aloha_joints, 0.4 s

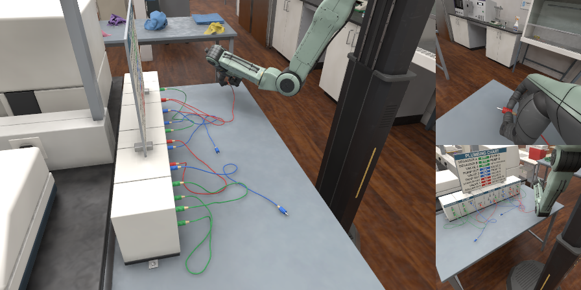R joints 39 13 91 -44 -106 121, 360 -430 43, 11 -37 -92, -96 -27 -1, 0, tips 22 42 128, 24 68 130, 8 53 78, -13 50 70. Torso joints 722. Base. Camera 668 951 680, -15 -80 -58, -98 18 0
[0.674, 0.235, 1.589, -0.764, -1.853, 2.117, 0.00, 0.022, 0.042, 0.128, 0.024, 0.068, 0.130, 0.008, 0.053, 0.078, -0.013, 0.050, 0.070, 0.722, 0.000, 0.000, 0.000]

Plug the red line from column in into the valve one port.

[0.453, 0.099, 1.824, -0.774, -1.875, 2.066, 0.00, 0.023, 0.049, 0.125, 0.026, 0.062, 0.127, 0.008, 0.054, 0.076, -0.014, 0.051, 0.068, 0.722, 0.000, 0.000, 0.000]
